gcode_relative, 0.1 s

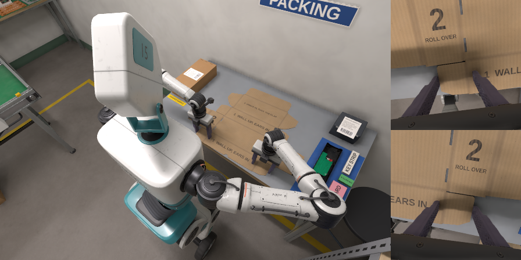R 381 -284 12, 0 4 -100, 3 -100 -4, 75. L 373 71 12, 0 -4 -100, 3 -100 4, 76. Base. Camera -110 -385 976, 40 43 -81, 62 -78 -10

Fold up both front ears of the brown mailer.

T1 G91 G1 X0.1 Y-0.1 Z1.6 A0.0 B0.0 C0.0 S75.1
T2 G91 G1 X-0.3 Y-0.1 Z2.0 A0.0 B0.0 C0.0 S75.5
